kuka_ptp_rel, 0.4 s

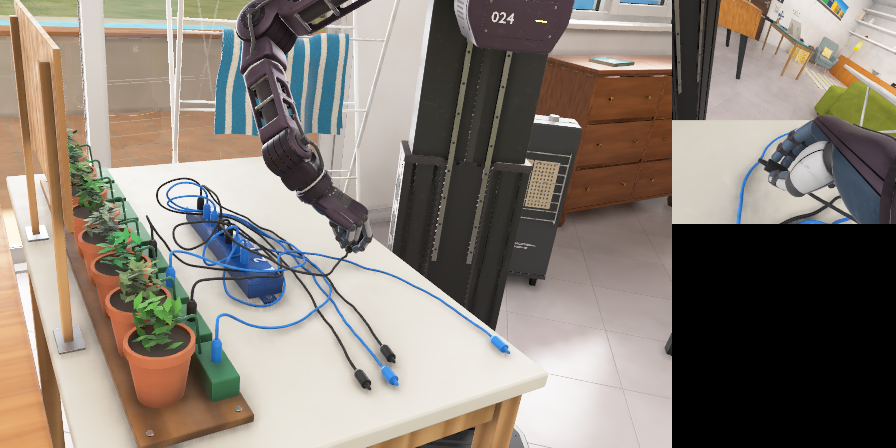R joints -27 58 -18 101 -83 52 100, 190 -240 55, -21 13 -97, 27 96 7, 9, tips 12 29 104, 20 49 105, 5 51 105, -8 36 47, -19 35 43. Torso joints 817. Base. Camera 1209 -298 536, -92 3 -40, -1 100 9

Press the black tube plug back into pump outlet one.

PTP_REL {A1 0.70, A2 -4.56, A3 -0.84, A4 -5.15, A5 -2.06, A6 -3.58, A7 -7.35}
GRIP(0.0)
SET_thumb({thumb_x -1.0, thumb_y -7.5, thumb_z 2.4})
SET_index({index_x 0.5, index_y 2.4, index_z 0.3})
SET_middle({middle_x 0.3, middle_y 1.3, middle_z 0.2})
SET_ring({ring_x 0.1, ring_y -0.4, ring_z 1.4})
SET_little({little_x 0.2, little_y -0.2, little_z 1.8})
